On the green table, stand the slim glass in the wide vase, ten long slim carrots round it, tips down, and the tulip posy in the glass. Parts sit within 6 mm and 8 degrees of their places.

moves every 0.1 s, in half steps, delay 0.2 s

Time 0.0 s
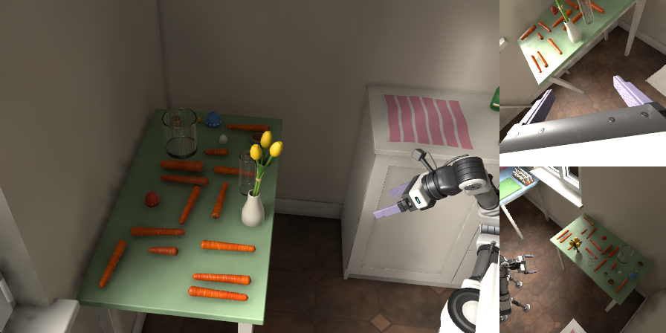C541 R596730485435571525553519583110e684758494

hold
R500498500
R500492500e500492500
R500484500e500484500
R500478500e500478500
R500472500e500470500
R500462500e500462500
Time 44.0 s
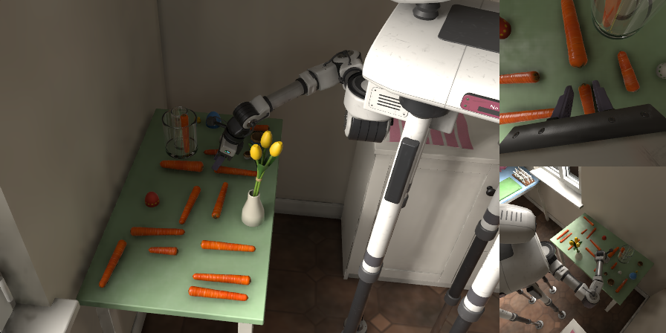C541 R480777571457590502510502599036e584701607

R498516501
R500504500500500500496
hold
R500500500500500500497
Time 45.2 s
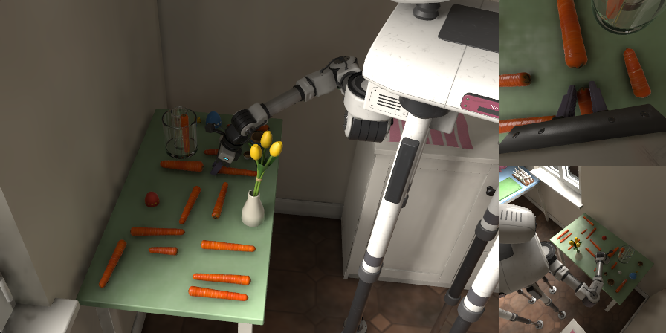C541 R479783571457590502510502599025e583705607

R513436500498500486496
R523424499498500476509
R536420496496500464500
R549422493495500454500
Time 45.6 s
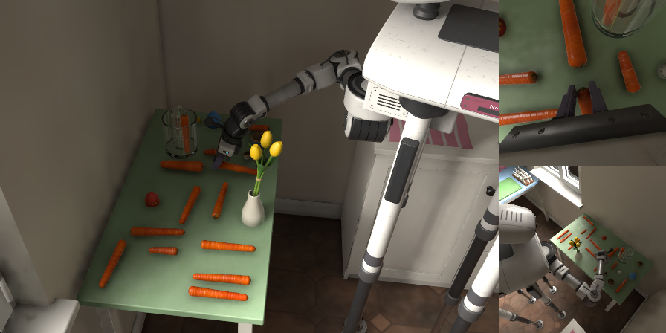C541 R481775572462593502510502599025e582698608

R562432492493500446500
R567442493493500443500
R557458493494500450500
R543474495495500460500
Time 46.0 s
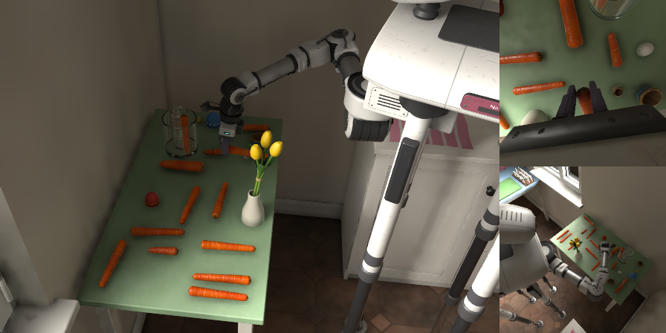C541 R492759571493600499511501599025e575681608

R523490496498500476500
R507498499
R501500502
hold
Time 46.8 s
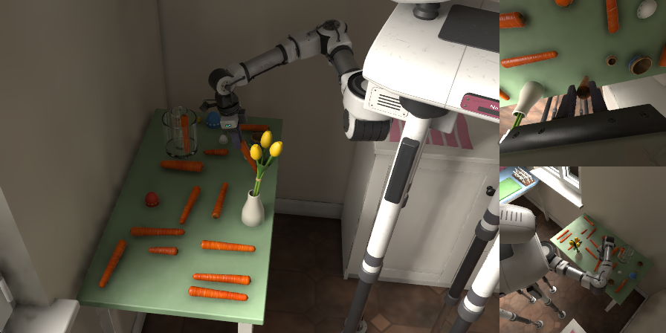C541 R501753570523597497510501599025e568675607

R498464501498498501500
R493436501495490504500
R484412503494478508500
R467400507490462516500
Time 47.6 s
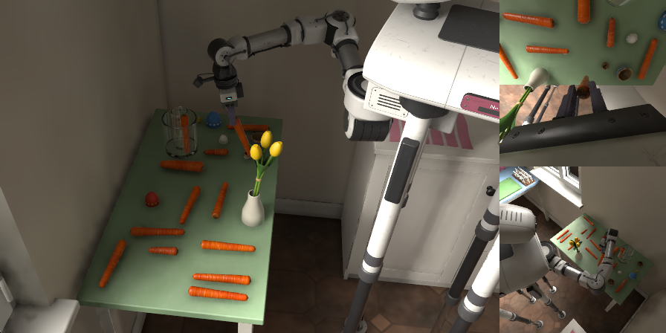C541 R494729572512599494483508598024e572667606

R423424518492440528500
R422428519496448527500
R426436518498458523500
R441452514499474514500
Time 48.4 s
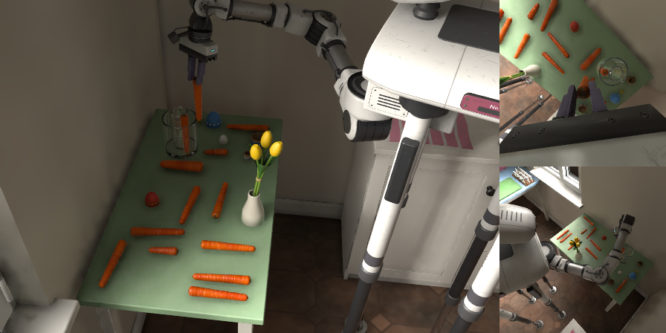C541 R466700579488598484424501565024e559666603

hold
hold
R485498510
R468498522498500501500
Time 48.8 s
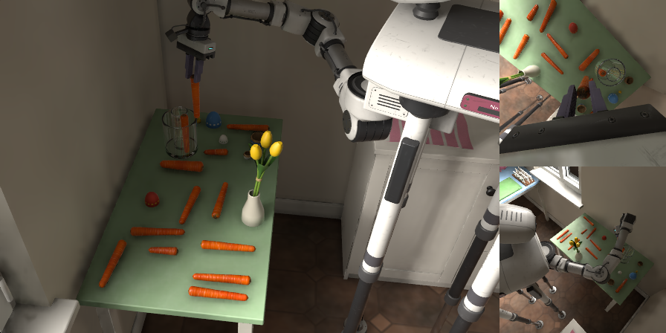C541 R465700579488598485424501565024e558665603

R452498530
R439500536497500500500
R436506536496500501500
R445514534
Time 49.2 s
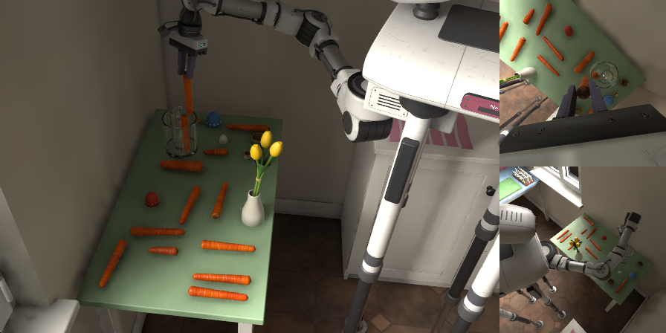C541 R458699584488598484424502565024e553666601

R464526523
R483538511500500500500
R494550502
R498560501
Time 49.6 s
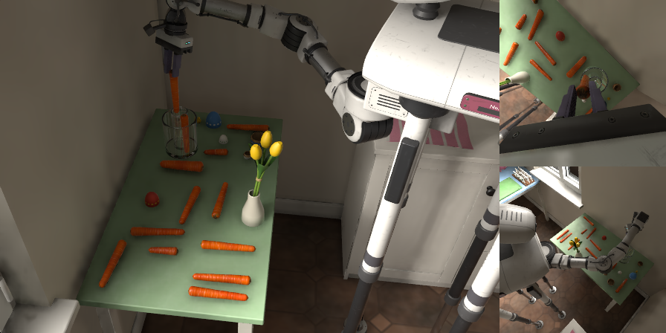C541 R447704590488598482424503565024e542667597

R500576500
R500586500
R500588500
R500580500
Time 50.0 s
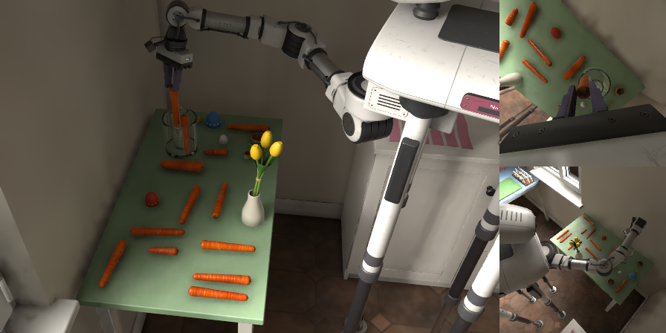C541 R447718590488597481424503565024e543674598

R502564499
R502546499
R500530500
R500518500
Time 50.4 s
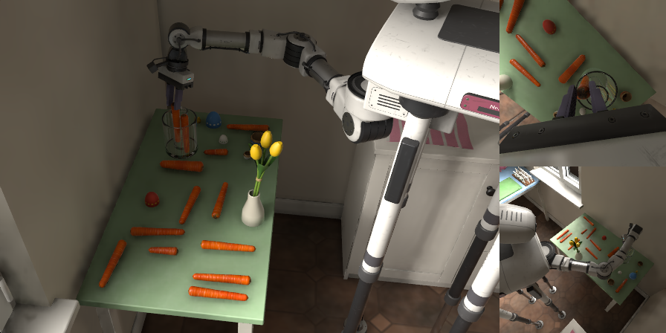C541 R447734589488597481424503565024e544683600

R500514500
R500514500
R500514500
R500514500
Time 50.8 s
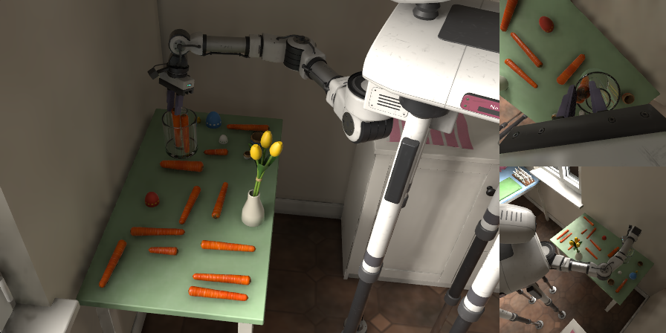C541 R447738589488597481424503565024e544685600

R500514500
R500514500
R500514500
R500512500
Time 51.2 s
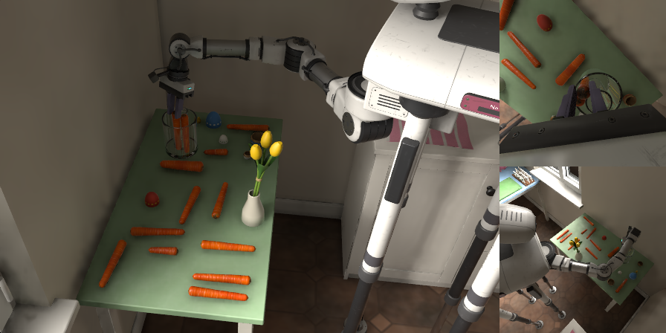C541 R447741589488597481424503565024e544687600

R500512500
R500512500500500500510
R500508500500500500507
hold
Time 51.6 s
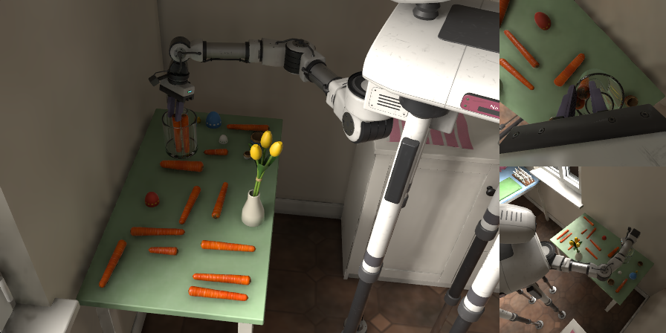C541 R447744589488597481424503565024e544688600

R500500500
hold
hold
hold
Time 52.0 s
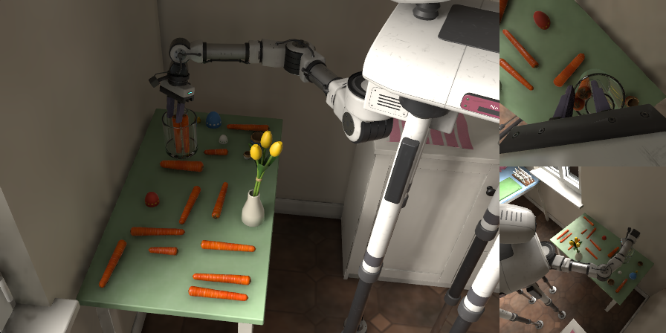C541 R447745589488597481424503565031e544689600

hold
hold
hold
hold
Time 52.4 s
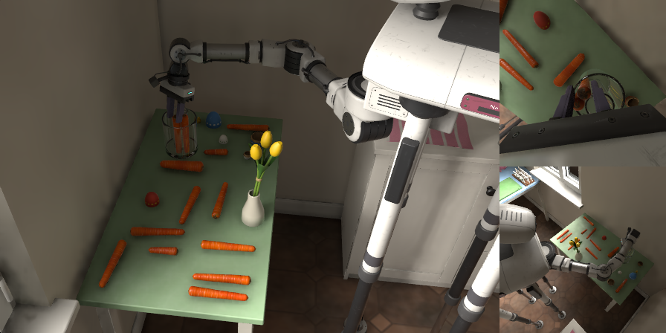C541 R447745589488597481424503565031e544689600

hold
hold
hold
R500480500
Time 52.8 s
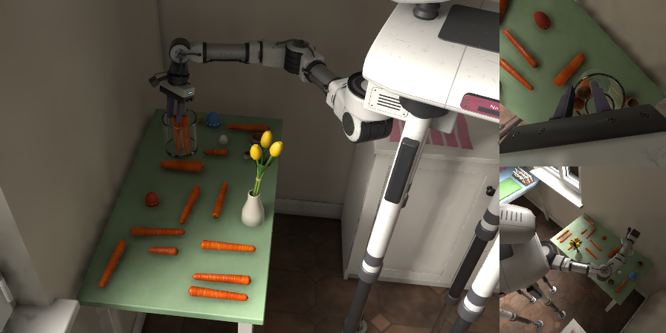C541 R447745589488597481424503565031e544689600

R499460493500502500500
R492452462500508503500
R483462431501514504505
R476488404501522504500
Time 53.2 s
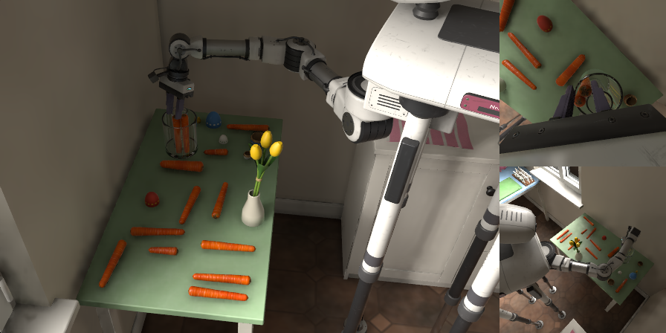C541 R447739588487597481425503566031e544687600

R472510390501528504500e477506488
R472526384500530506500
R472532384499534508500
R471534386498536510500
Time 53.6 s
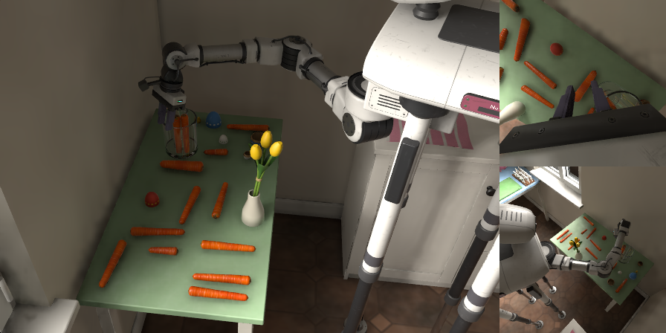C541 R442738567481597485437500578033e541685598

R471534386496536511500
R472536387495536510500
R472536387495536510500
R472536387493534511500e441524453
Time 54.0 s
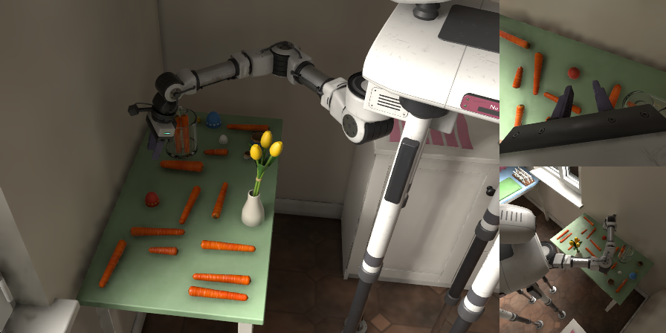C541 R436745542471595490460498592036e532687594

R473538389495532512500e443530449
R475548393495528510500e441536440
R475558400495524510500
R481568419495518507500
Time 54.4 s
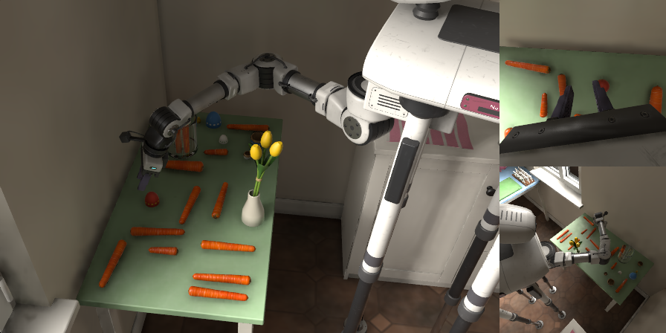C541 R431753518462592494483499599036e520691583

R486572441498510504500
R493562467498504501500
R497546487498502501500
R500524497
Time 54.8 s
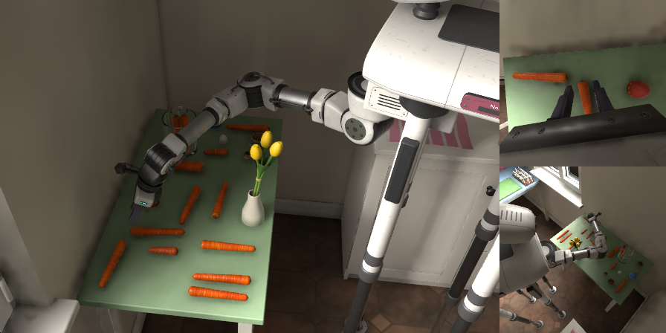C541 R427768502459591497495501600036e511700571

hold
hold
hold
R493514501
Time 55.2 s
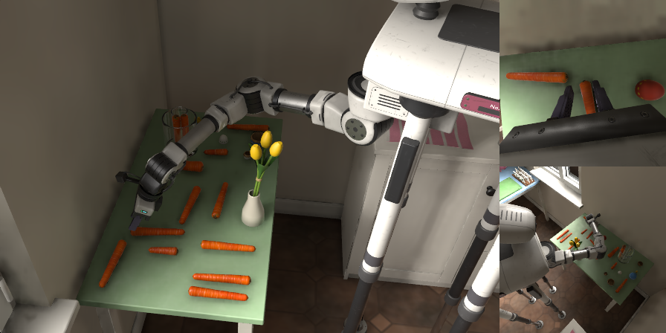C541 R427773501458591496495502600036e510704569

R486528502
R487540500
R489542499
R493536501
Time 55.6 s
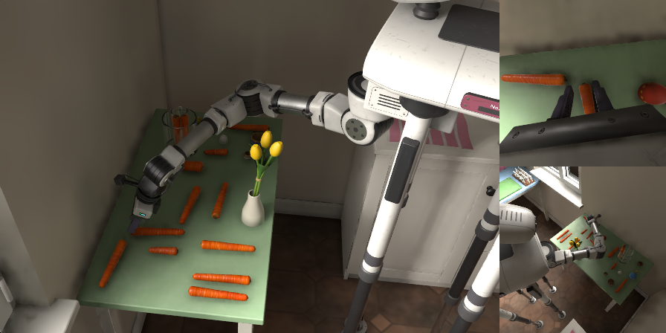C541 R425777501458591496495502600036e510705568

R496528501500500500497
R498516501502500499496
hold
hold
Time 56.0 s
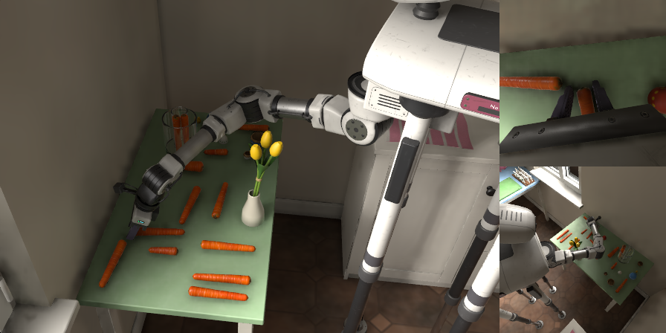C541 R424784501459591497495502600036e509709566

R500500500500500500497
hold
R500500500500500500497
hold
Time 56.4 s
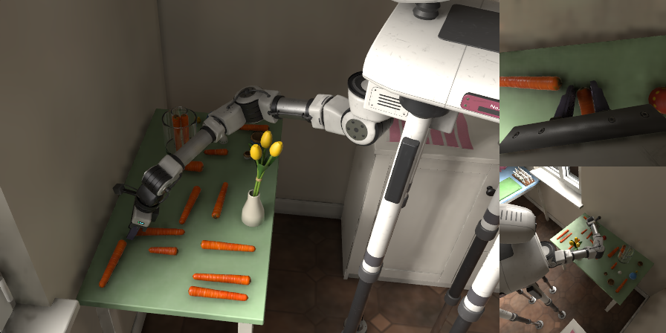C541 R424784501459591497495501600029e509709565

R500498500500500500497
hold
R500496500
R503480500
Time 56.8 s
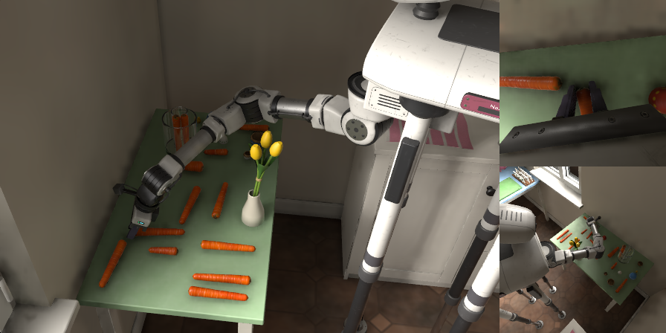C541 R424784501459591497495501600025e509709565

R506458500500500494500
R514436501500500484496
R524424501501500476509
R535420501501500465500
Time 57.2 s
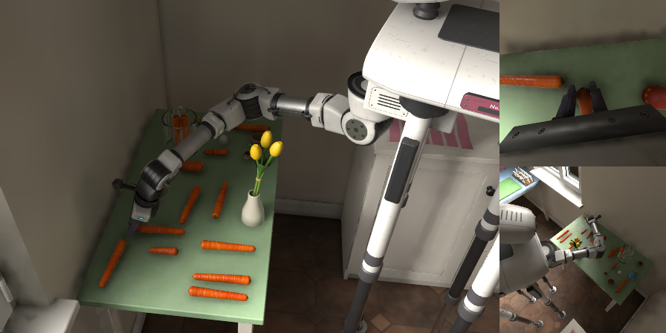C541 R425778501462592497495501600025e509707566

R548422501502500453500
R562430502503500445500
R568442503502500441500
R559460502503500448500
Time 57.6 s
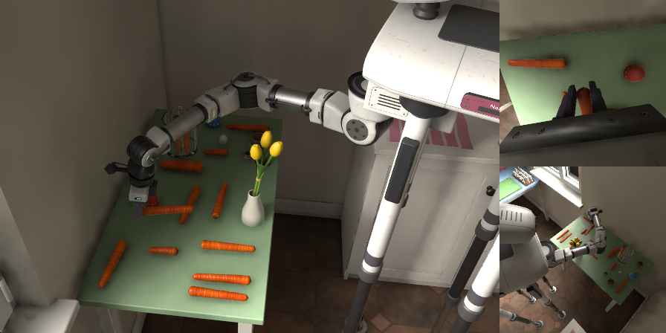C541 R433761502489599499495501600025e506697565

R543474501502500462500
R524488501500500479500
R508496501
R502500499500500497500
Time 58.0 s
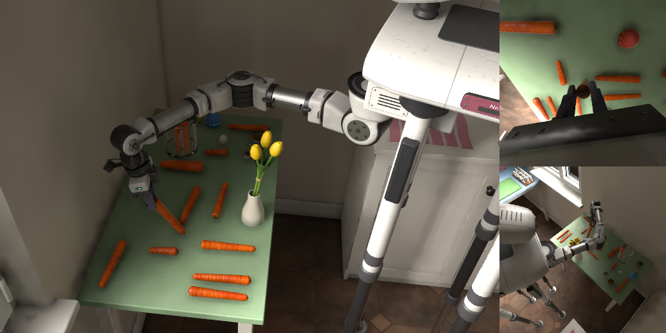C541 R444753503521598500495501600025e502692559

hold
hold
hold
hold
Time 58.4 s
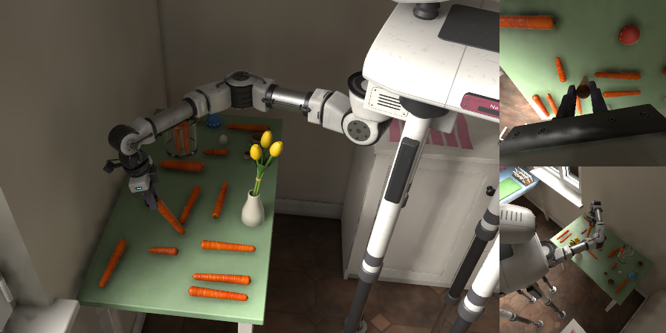C541 R445753502524597501495501600025e501692558

R500502503
hold
R500502500
hold
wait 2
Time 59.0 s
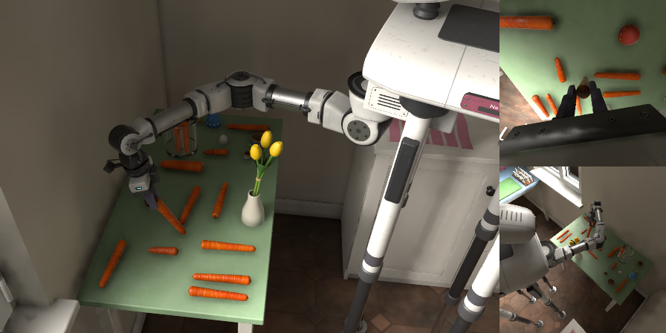C541 R445754503524597500495501600025e501692558

R500498500500500500504
R500492500
R500476500
R500458503
R503432513500498503500
R507408523500496506500
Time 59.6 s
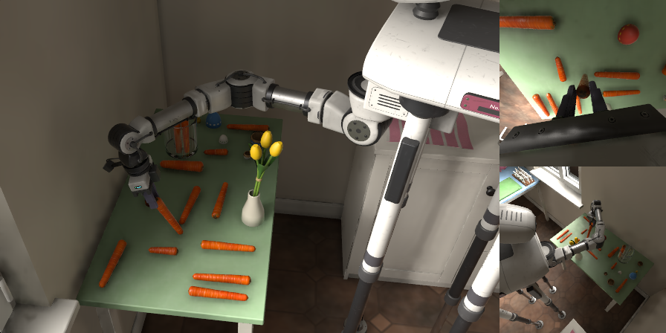C541 R445751503523597500495501600025e501691558

R511398543496494511500e532426549
R518400564496492517500e551422569
R523412583496490520500e563446580
R527424593495488522500
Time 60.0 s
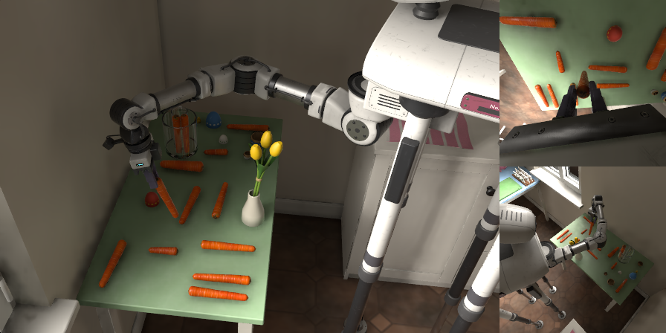C541 R446734508518598500492501600024e505680564

R527434600495486522500
R529442604497486524500
R530446606497488524500
R530446606497490521500
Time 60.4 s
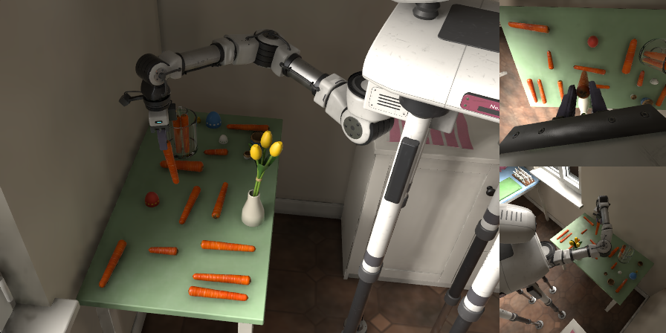C541 R451717527502600497483503599024e521671583

R527448600499492517500
R526454589500492513500
R521466568
R516478547
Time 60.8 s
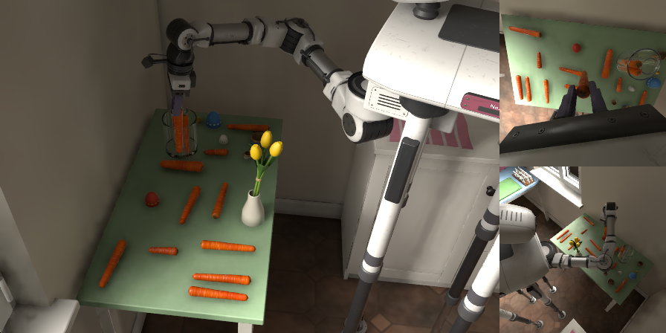C541 R457705550486599495475502597024e541669597

R508488525
hold
hold
hold
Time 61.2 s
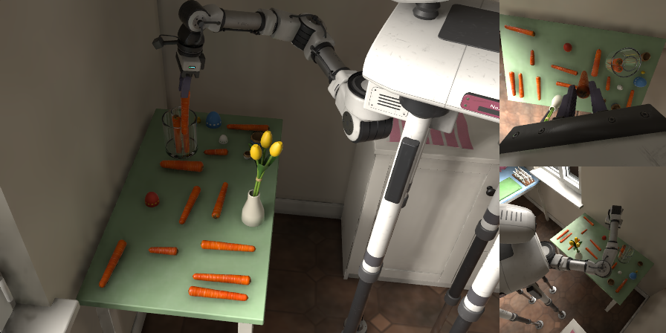C541 R461699561483598494473501596024e549668600

hold
hold
R499500498
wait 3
R492498515
R480498532
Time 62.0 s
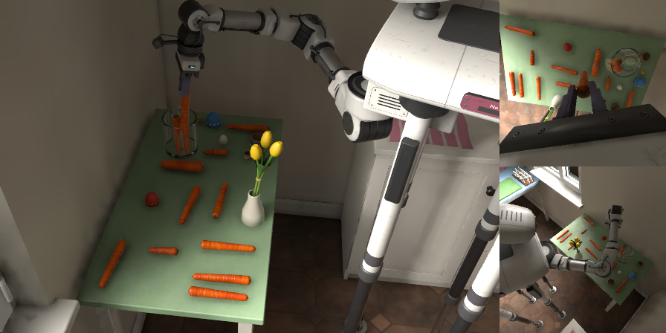C541 R460699561483598495473501596024e548668600

R470498552500500497500
R464498565502500496500
R456498577502500496500
R452500583502500496500
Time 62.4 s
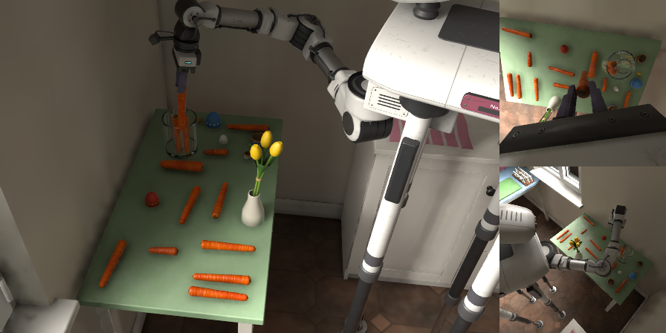C541 R457699567484599494473501596024e547668599

R454504581503500495500
R459508575503500495500
R467516560
R475524545502500499500
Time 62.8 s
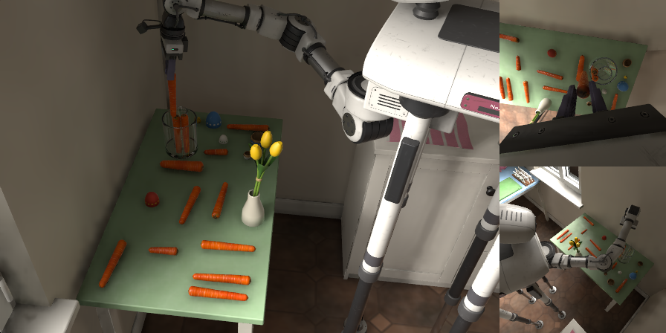C541 R446699584488599495473502596024e539667595

R487534524
R495546510
R498560501
R500572500e508542512
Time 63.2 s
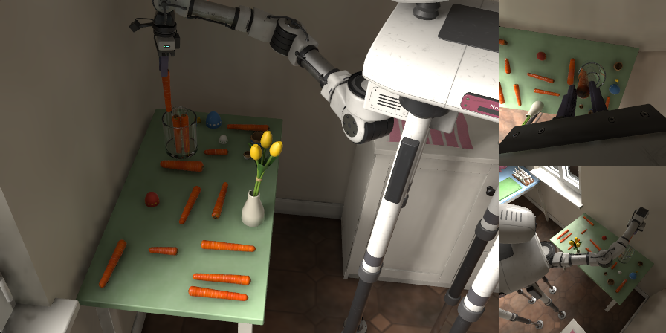C541 R441705594490599496473501596024e534668592

R500584500e508552512
R500592500
R499588498
R500576497
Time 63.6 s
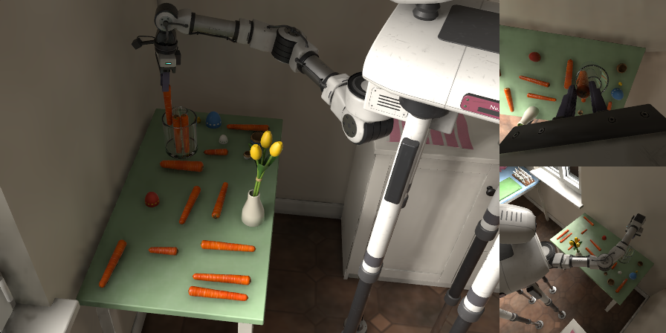C541 R441720594490599496473501596024e535677595

R502556499
R501540502
R500526500
R500518500
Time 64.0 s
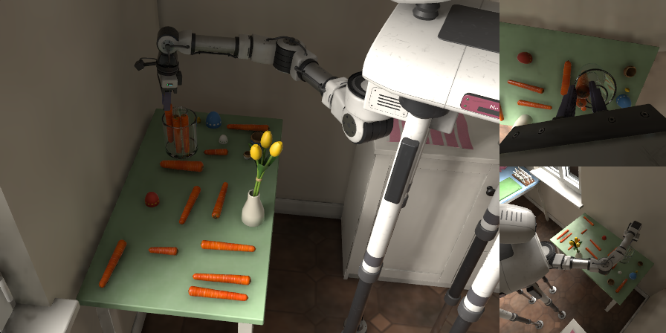C541 R441736593490599496473501596024e536685596

R500514500
R500512500
R500512500
R500514500
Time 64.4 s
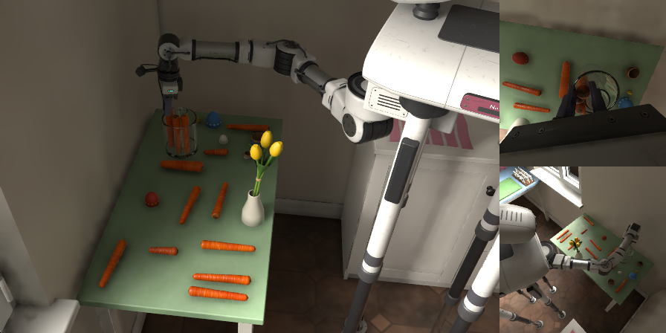C541 R441741593490599496473501596024e536688596

R500514500
R500514500500500500510
R500508500500500500507
hold
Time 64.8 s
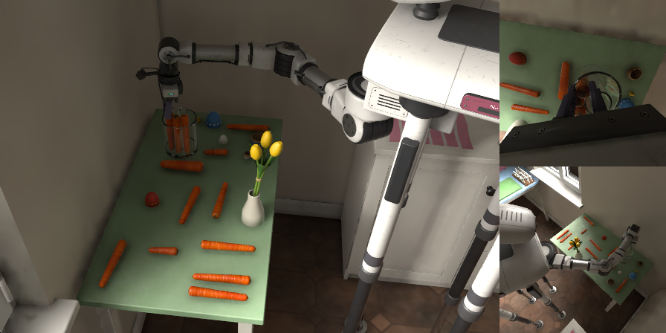C541 R441744593490599496473501596024e536689596

hold
hold
hold
hold
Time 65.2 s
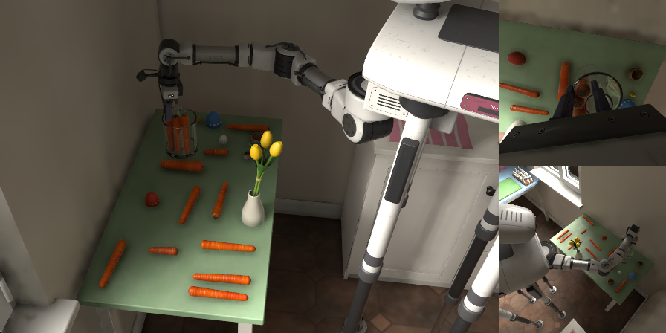C541 R441745593490599496473502596031e536690596

hold
hold
hold
hold
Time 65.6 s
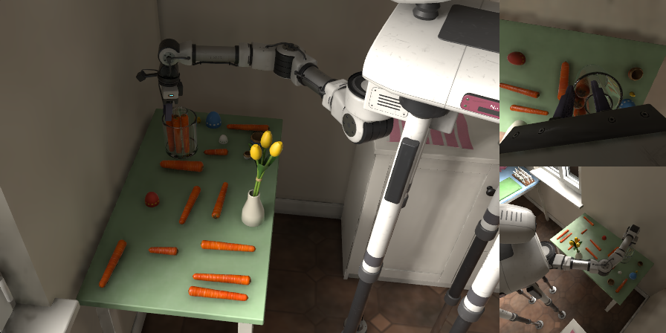C541 R441745593490599496473501596031e536690596

hold
hold
hold
hold
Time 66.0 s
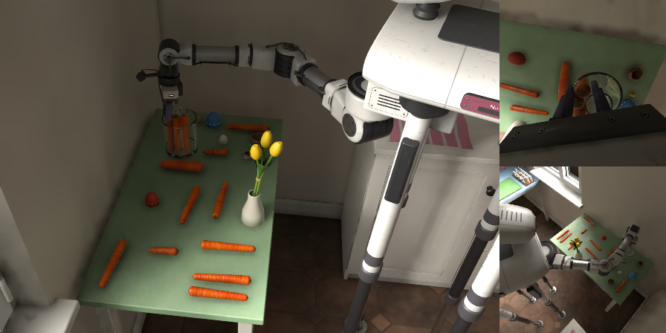C541 R441745593490599496473501596031e536690596

hold
hold
hold
R500480500
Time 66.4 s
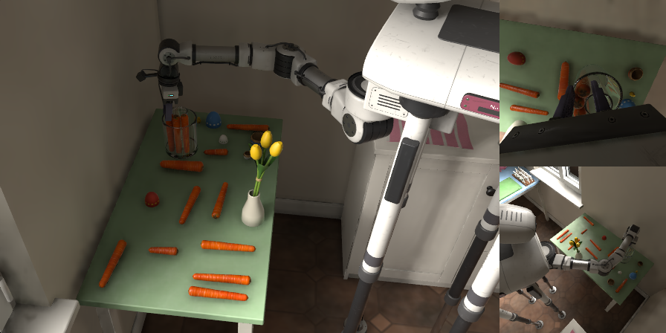C541 R441745593490599496473501596031e536690596

R506458500500502500500
R530444498501504504500
R560446496501508507505
R588458499499512511500
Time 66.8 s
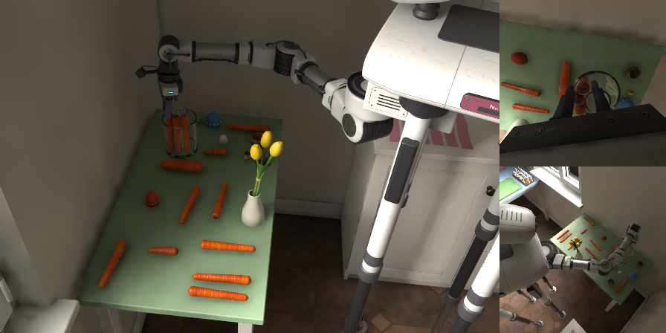C541 R441741593490599496473501596031e537688596

R605474497499514514500
R614490498499516514500
R615498499499518517500
R616504509497518518500e647540512
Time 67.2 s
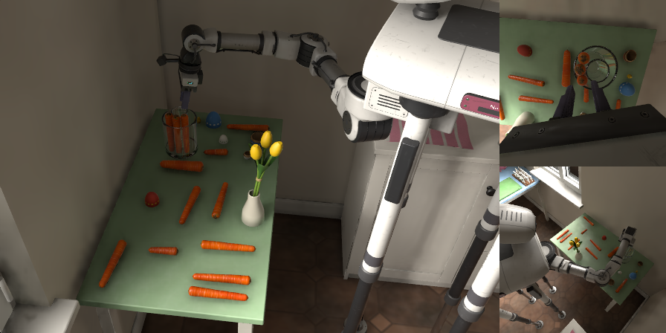C541 R458731593481598498481499598033e558685605

R613508519497518518500e645550497
R609512533496516517500e642546484
R604516545495516515500e634544472
R597522559496514514500
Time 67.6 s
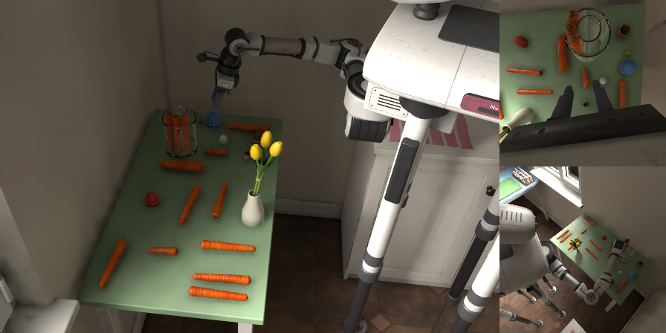C541 R483731595468595500495498600036e589692608

R591524570496510511500
R583530576
R579538580
R572552578500500500500
